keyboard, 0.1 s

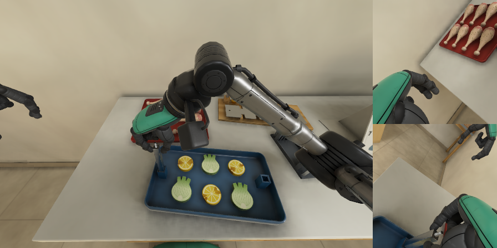R -72 270 186, -1 100 3, -100 -1 10, 8, tips 15 30 124, 16 62 125, 7 45 63, -10 43 56, -22 42 51. L -408 223 226, 0 100 1, -35 1 -94, 64, tips 15 -7 124, 24 -86 126, 6 -86 126, -10 -40 66, -21 -39 59. Base. Head 0 34. Camera 427, 0 71 71, 100 0 0

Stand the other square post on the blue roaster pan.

R> z5 ring 0 0 3 little 1 -1 4
